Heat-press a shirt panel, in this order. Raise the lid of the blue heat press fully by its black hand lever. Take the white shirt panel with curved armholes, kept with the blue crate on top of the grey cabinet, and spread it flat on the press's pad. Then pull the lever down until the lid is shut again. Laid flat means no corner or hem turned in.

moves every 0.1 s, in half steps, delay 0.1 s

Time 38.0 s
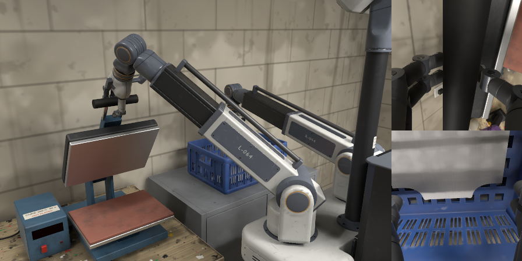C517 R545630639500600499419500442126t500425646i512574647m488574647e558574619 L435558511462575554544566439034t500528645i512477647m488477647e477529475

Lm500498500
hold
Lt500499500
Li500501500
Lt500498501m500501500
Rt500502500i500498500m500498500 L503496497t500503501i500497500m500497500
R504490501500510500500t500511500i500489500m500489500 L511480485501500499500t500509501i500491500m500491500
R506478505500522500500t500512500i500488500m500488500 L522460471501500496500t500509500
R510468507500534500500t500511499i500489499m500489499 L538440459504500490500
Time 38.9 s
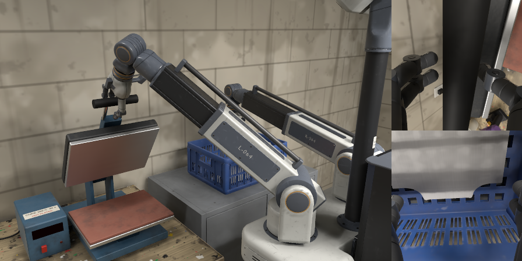C517 R545629640501600499417500444124t500428646i512570647m488570647e558573620 L436557510462575554544566439047t500533646i512469647m488469647e477528474

R512462508500542500500t500508499i500490499m500490499 L551430454508500486500
R516464507500550500500t500506500i500489500m500489500 L568448492511498477500
R520472505500556500500t500506500i500488500m500488500 L579478544513494466500
R526480502499558501500t500506500i500487500m500487500 L586504580514492461500
R528484502499558501500t500507500i500488500m500488500 L585514590514492461500
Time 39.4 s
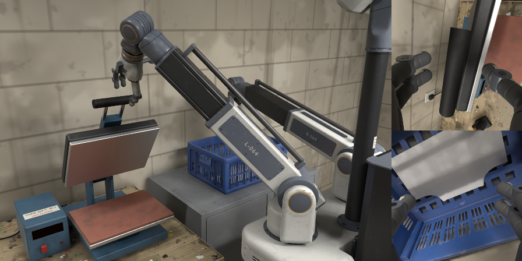C517 R547622641501600499403500475095t500442646i512554647m488554647e560567622 L448546506472576558554563444059t500539646i512463647m488462647e483517470

R528486499500558500500t500508500i500490500m500490500 L584524592511488464500
R528488499500558500500t500508500i500495500m500495500 L580532591506482467500
R530490498500556500500t500509500i500496500m500496500 L578542589498476473500
R530492498500556500500t500509500i500498500m500498500 L577548588492474479500
R528494499500558500500t500503500i500494500m500494500 L574556585487470485500
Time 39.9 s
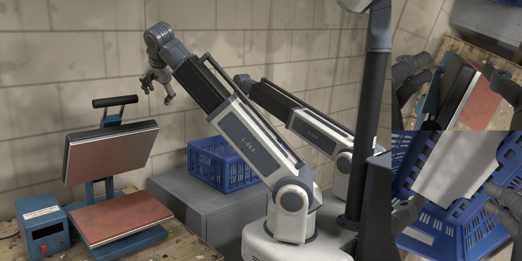C517 R555619641500600499405500531068t500454646i512539647m488539647e567564621 L471553532489578561580544459059t500539646i512463647m488462647e494524488

R528494499500558500500t500501500i500499500m500499500 L569564584483466486500
R528494499500558500500t500504500i500497500m500497500 L568568583478462488500
R527494498500558500500t500503500i500502500m500502500 L567570581476462491500
R525494499500558500500 L568570580476462491500
R525496499500556500500 L568572580476462491500
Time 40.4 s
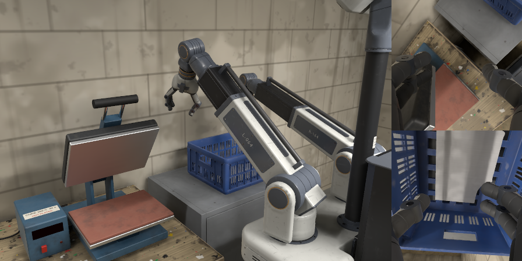C517 R562618641499600499433500575059t500460646i512536647m488536647e573564621 L489571553482589543594529480059t500539646i512463647m488462647e513534514

R526498502500556500500 L568570580477464489500
R524498501500558500500 L568570580480466489500
R524500501500558500500 L567568581483468489500
R524500501501558501500 L567566581485468489500
R524502501501558501500 L569566581488470489500
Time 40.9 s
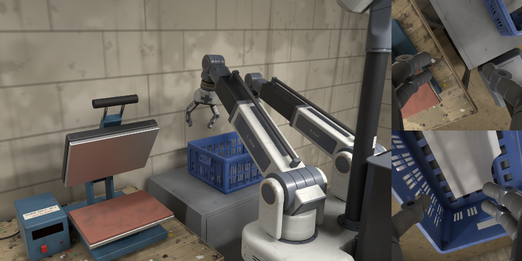C517 R568618642499600500479500598060t500460646i512538647m488538647e578564620 L506590574481596518598519506059t500539646i512463647m488462647e527545544

R524504501501558501500 L571566580491472489500
R524506501501556501500 L571564580494476489500
R524508501501556501500 L569562581495478487500
R524510501501558501500 L571560580498478487500
R524512501501558501500 L571560580498478487500
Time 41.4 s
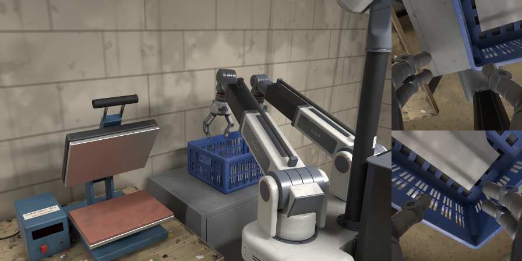C517 R573619643499600502525499597060t500460646i512538647m488538647e584566620 L523606593486599506596512527059t500539646i512463647m488462647e538557570

R521510498501552501500 L563552570500480489500
R517506499501542501500 L553544560500484492500
R513504498501532501500 L540532542500488494500
R510502498501522501500 L528522529501492496500
R506500497500512500500 L515510514501496496500
